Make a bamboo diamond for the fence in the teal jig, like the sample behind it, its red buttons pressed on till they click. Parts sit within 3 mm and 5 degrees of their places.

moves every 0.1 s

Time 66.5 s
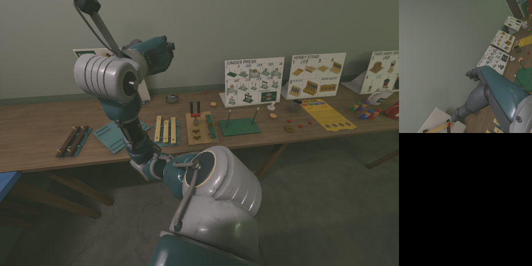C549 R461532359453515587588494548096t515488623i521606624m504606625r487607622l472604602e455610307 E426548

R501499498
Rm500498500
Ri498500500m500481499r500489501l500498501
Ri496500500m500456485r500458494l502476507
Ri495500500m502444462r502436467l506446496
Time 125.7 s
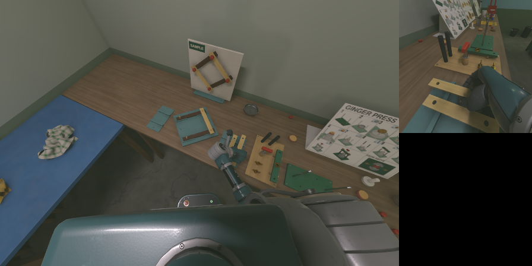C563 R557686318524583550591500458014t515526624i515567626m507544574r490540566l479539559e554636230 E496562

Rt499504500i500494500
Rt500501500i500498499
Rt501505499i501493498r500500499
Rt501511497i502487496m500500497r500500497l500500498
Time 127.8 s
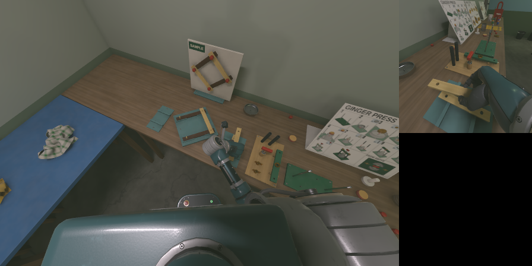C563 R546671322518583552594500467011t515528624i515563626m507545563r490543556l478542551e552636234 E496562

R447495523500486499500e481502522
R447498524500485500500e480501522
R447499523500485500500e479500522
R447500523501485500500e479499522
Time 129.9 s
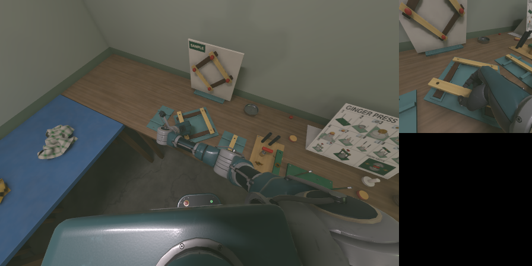C563 R473678354482583553594499534012t516527624i515563626m507545563r490543556l478542551e527624280 E496562

hold
hold
Ri502485495l501499501
Rt502517495
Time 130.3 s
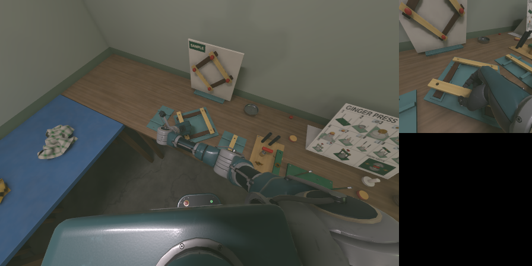C563 R473678354482583553594500534012t515527624i515563625m507545563r490543556l479541552e528624280 E496562

Rl501499501
hold
hold
hold
R500500499500499501500
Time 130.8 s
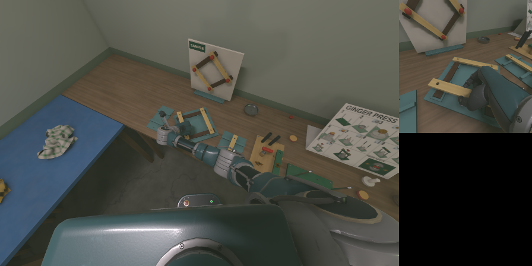C563 R473678354482583553594499534012t515527624i515563625m507545563r490543556l479540553e528624280 E496562

R501501498501499502500e507499503
R501503498501499502500e506497505
R500505499e502496505
R500507499e499497505
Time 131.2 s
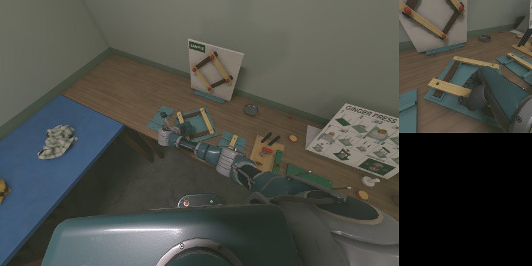C563 R473679354479582553594501535012t515527624i515563625m507545563r490543556l479540553e529623281 E496562

R500508499e499497505
R500508499e498497505
R500509499e497497504
R500508499e497497504
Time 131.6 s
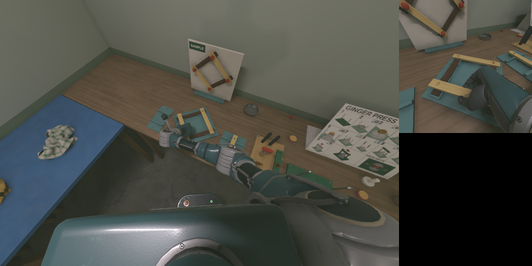C563 R473684354479582553594501535012t515527624i515563625m507545563r490543556l479540553e529622283 E496562

R500506499e498497505
R499503499
hold
R500501499
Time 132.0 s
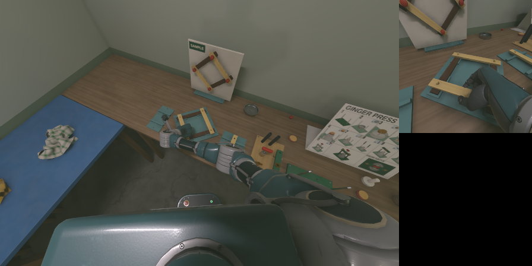C563 R473685354479582553594501535012t516527624i515563626m507545563r490543556l479539553e529622284 E496562

hold
Rt501512497i502488497l500499501
Rt500504499i500496499
Rt500499500i500501500l500501500
Rt500499500i500501500l500501500
Rt500498500i500502500
Rt500498500i500502500
Rt500495500i500507500m500500502r500499501l501500501
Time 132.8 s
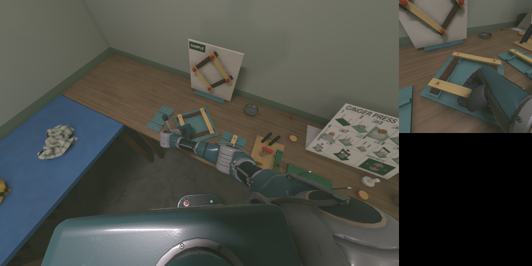C563 R473686354479582553594501535016t516524624i515566626m507545563r490543556l478540553e529622284 E496562

Rt500495500m500499505r500500503l500500502
Rt500498500m500499506r500499504
Rm499500506r500498507
Rm499500506l500500502
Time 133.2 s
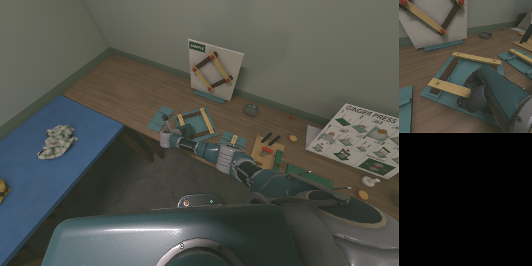C563 R473686354479582553594501535022t516521624i515572626m506544569r490541562l478540555e529622284 E496562

Rm500499505r500499504
Rm500500502r500500502
Rm500500502r500500502l501500502
R500497500
R500488500e505497506
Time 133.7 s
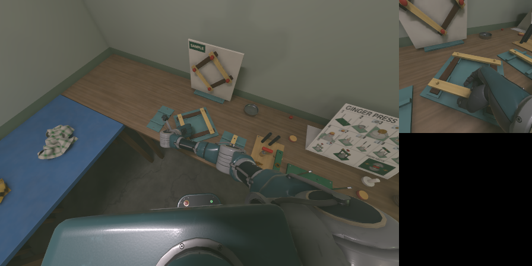C563 R473685354479582553594501535022t516522624i515572626m506544574r490540566l479540558e529622284 E496562

R499478499l500500501e509495509
R499466498e511494510
R498458498500501500500l500499501e511494510
R497455495e509494509
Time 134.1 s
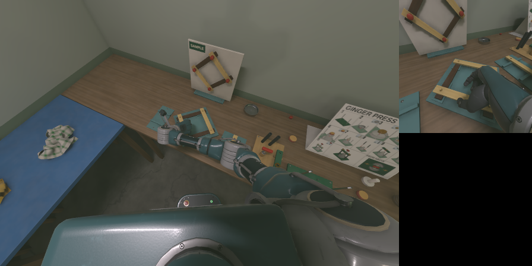C563 R473673354479582553594501535022t516522624i515572626m506544574r490540566l478540559e533619288 E496562

R495459491e505495507
R493470487
R492482485
R494493489
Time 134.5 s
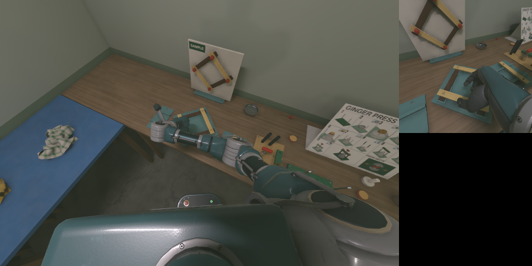C563 R471660349479582553594502535022t516522624i515572626m506544574r490540566l479539559e534619289 E496562

hold
R499500499
hold
B500500499
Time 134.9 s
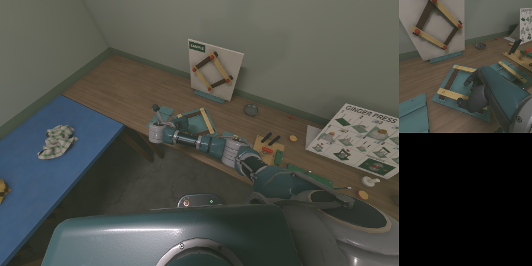C563 R470659348479582553594501534022t516522624i515572626m506544574r490540566l479539559e534619289 E496562

B500499492
B499496479
B497493463
B496490449
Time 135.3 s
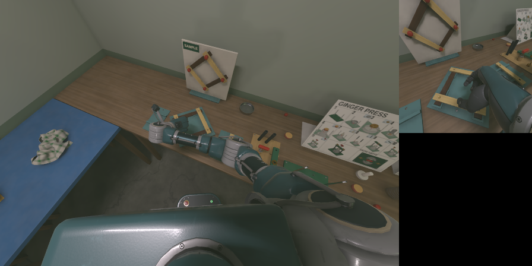C563 R470659348480582553594501534022t516522624i515572626m506544574r490540566l479539559e535619288 E496562

B495488438
B494486430
B493486425
B493486424
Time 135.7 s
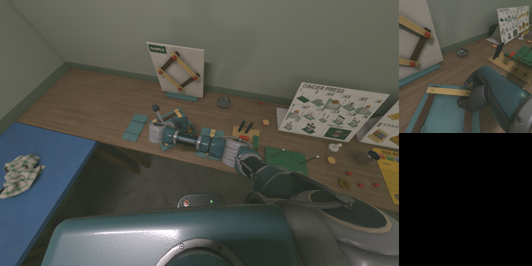C563 R470659348479582553594501534022t516522624i515572626m506544574r490540566l479539559e537619287 E496562

B494486426
B495487433
B496489442
B496492455
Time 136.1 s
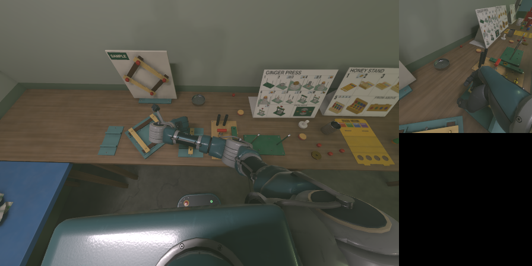C563 R470659348479582553594502534022t516522624i515572626m506544574r490540566l479539559e534619289 E496562

B497494469
B499497484
hold
hold
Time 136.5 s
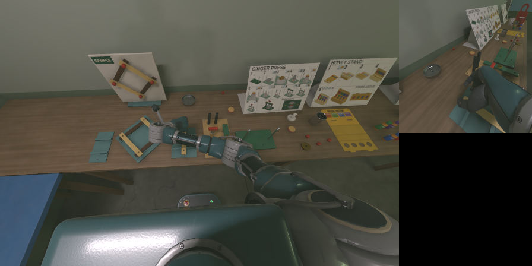C563 R470659349479582553594501535022t516522624i515572626m506544574r490540566l479539559e533619289 E496562

hold
hold
hold
R500501499
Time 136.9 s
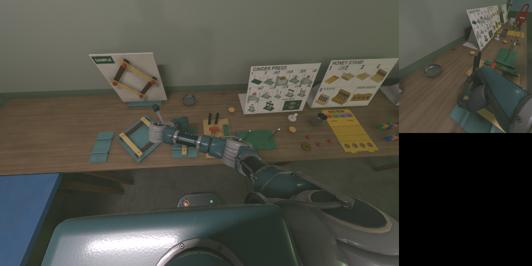C563 R470659348479582553594501534022t516522624i515572626m506544574r490540566l479539559e534619289 E496562

R499506499e499506500
R499514499e499515500
R499521499e500521500
R500521499e500522501
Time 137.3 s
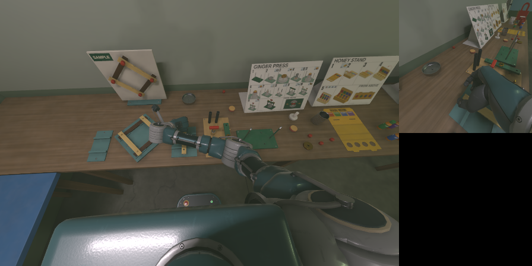C563 R470660348479582553594501534022t516522624i515572626m506544574r490540566l479539559e534619289 E496562

R500517499e500518501
Re500510501
hold
hold
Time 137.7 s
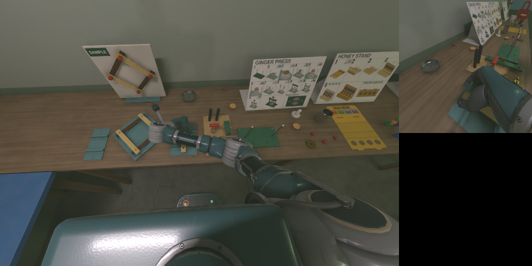C563 R470659348479582553594501534022t516522624i515572626m506544574r490540566l479539559e534619289 E496562

R499501499
R499501499
R500500498
R503500489
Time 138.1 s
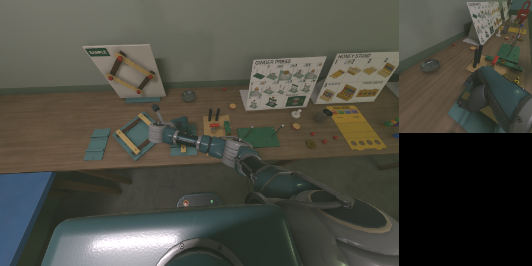C563 R470659348479582553594501534022t516522624i515572626m506544574r490540566l479539559e534619289 E496562

R507500478500501500500
R511500465
R513500457500501500500e513521469
R516501450501502500500e513528454
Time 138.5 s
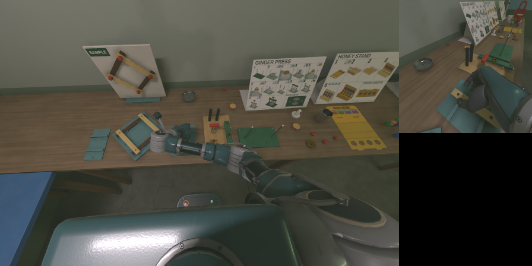C563 R475659336480582553594502533022t516522624i515572626m506544574r490540566l479539559e539624281 E496562

R518501446e512528444
R525501447501502499500e517524441
R532501453500503499500e522519439
R543501466e529513441
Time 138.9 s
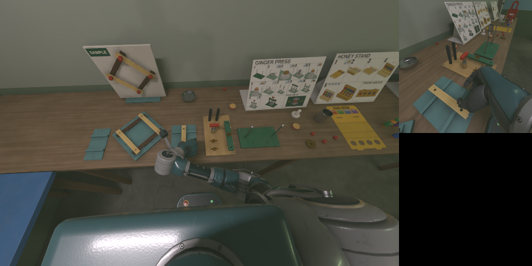C563 R485659316482582554595501530022t516522624i515572626m506544574r490540566l479539559e547634258 E496562

R551501479501502500500e535506444
R556501492501503500500e535500449
R557500500e531495453
R557500504501502499500e531492461
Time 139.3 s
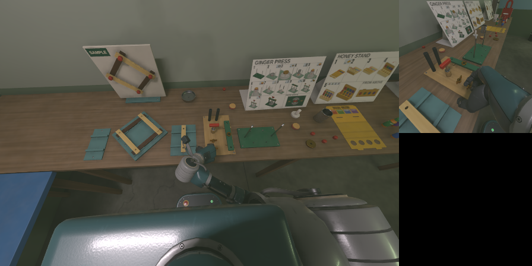C563 R508659312483582555596502527022t516522624i515572626m506544574r490540566l479539559e561635237 E496562

R557500505501503499500e537488475
R557500506e542484487
R558500507501503500500e545480491
R558501506e545477491
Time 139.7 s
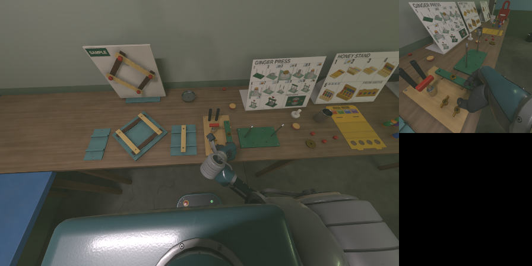C563 R529659314485581556597501525022t516522624i515572626m506544574r490540566l479539559e577629230 E496562

R557500506500503499500e544474492
R557499505500503499500e542471493
R557499506e541468493
R557500506501502500500e539466493
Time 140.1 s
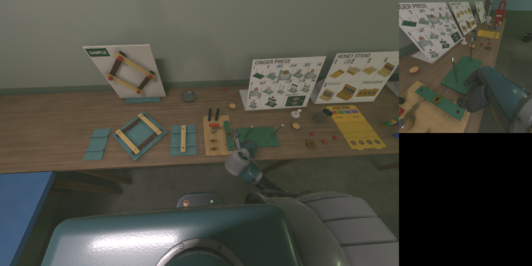C563 R555659318487581557598501521022t516522624i515572626m506544574r490540566l479539559e595617227 E496562

R558500506501503500500e536464495
R558499505e533462496
R557499505500502499500e530461497
R557499506500503499500e527462499
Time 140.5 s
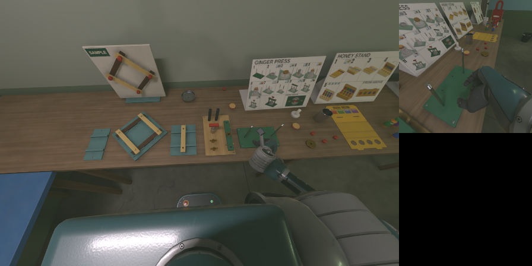C563 R579660320489581558598501519022t516522624i515572626m506544574r490540566l479539559e608602225 E496562

R557499506e523463500
R557499506500503500500e517470496
R557499505e510479492
R558499505500503500500e508481494
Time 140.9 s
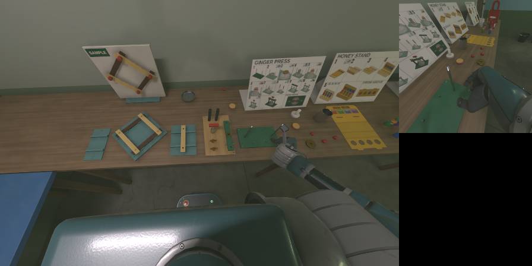C563 R603660323490581558599501515022t516522624i515572626m506544574r490540566l479539559e615589223 E496562

R557499505e506485496
R557499506501502499500e502493495
R557500505501503499500e503494499
R557499505e505490506
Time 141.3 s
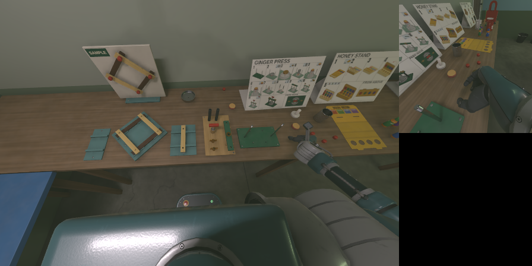C563 R627660326492580559599501512022t516522624i515572626m506544574r490540566l479539559e617585222 E496562

R557498505500503499500e507488512
R557498505e507488515
R557499505500503500500e506491518
R554501505e504496521
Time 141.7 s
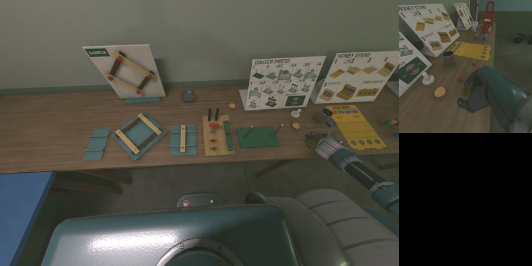C563 R651660329494580560600501509022t516522624i515572626m506544574r490540566l479539559e620580228 E496562

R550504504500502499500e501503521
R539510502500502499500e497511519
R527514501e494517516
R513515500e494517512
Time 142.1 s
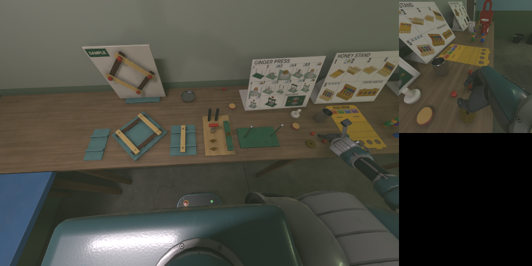C563 R668665331496580560600500507022t516522624i515572626m506544574r490540566l479539559e619583235 E496562

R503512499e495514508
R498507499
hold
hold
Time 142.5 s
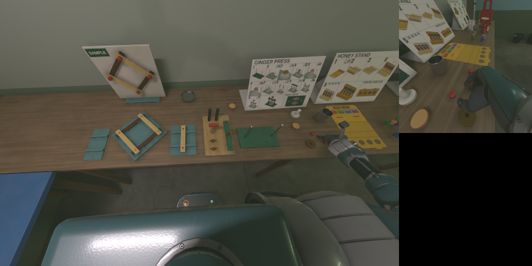C563 R670668332496580560600500507022t516522624i515572626m506544574r490540566l479539559e618586237 E496562

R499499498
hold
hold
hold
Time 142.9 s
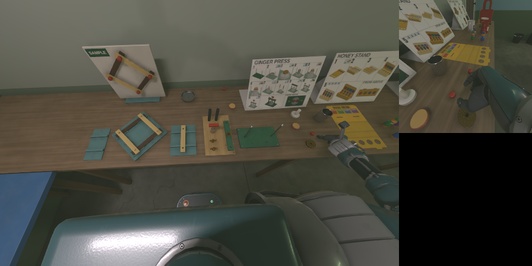C563 R670668331496580560600500507022t516522624i515572626m506544574r490540566l479539559e618586237 E496562

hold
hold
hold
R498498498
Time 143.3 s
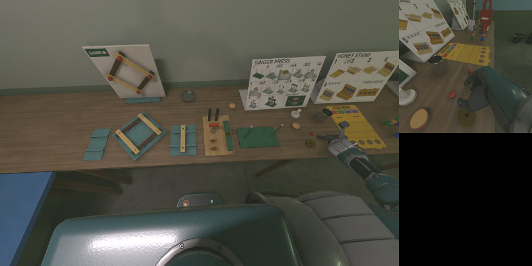C563 R670668331496580560600500507022t516522624i515572626m506544574r490540566l479539559e618586236 E496562

hold
hold
hold
R498503506
R498508513
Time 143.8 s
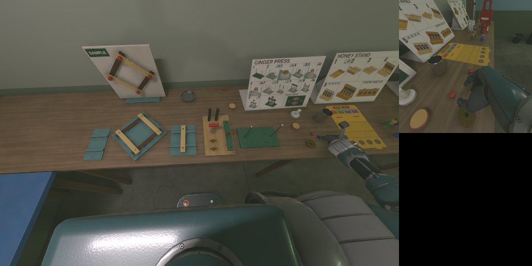C563 R670668332496580560600500507022t516522624i515572626m506544574r490540566l479539559e617587237 E496562

R498512519500501500500
R499514521
R498517517
R498518511
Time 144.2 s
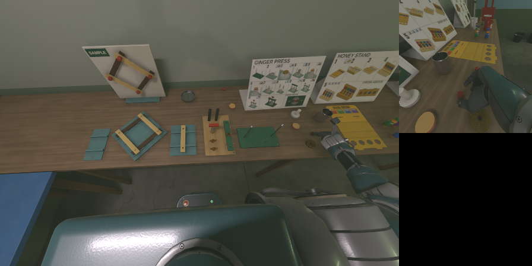C563 R669674340496580560600500506022t516522624i515572626m506544574r490540566l479539559e612595246 E496562

R498515504
R498510500
R498505498
hold
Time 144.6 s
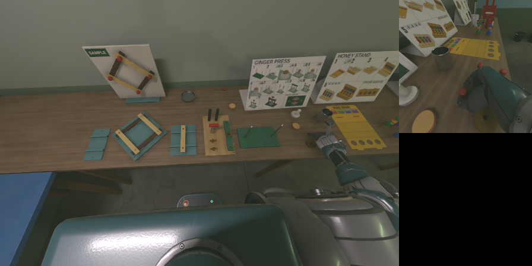C563 R669680342496580560600500506022t516522624i515572626m506544574r490540566l479539559e609599250 E496562

hold
hold
Rt500505500i500493500
R498498499
Ri500493499
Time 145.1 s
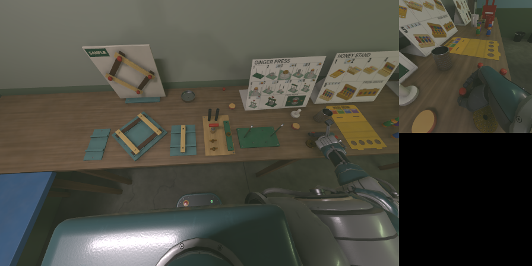C563 R669680342496580560600500506015t516526624i515567626m506544574r490540566l479539559e609600250 E496562

Rt499504500i500493499
Rt499504500i500494500
Rt499504500
Rt500501500i500499500
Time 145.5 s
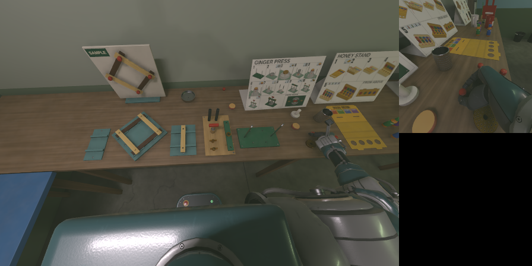C563 R669680342496580560600500506010t515528625i515562626m506544574r490540566l479539559e609599250 E496562

Rt501505499i501495498m500500499r500500499l500500499
Rt501507498i501493497m500500497r500500497l501500497
Rt501509498i501492498
Rm500500497r500500497
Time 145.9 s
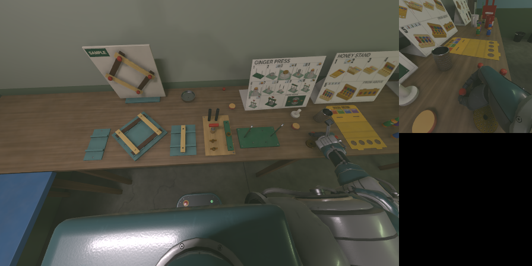C563 R669680342496580560600500506009t515529624i515561625m506544572r490540563l479539557e609599250 E496562

Rm500500497r500500497l501500498
Rm500500497l500500498
Rm500500497r500500497l500500498
hold
Rm500500497r500501498l500501498
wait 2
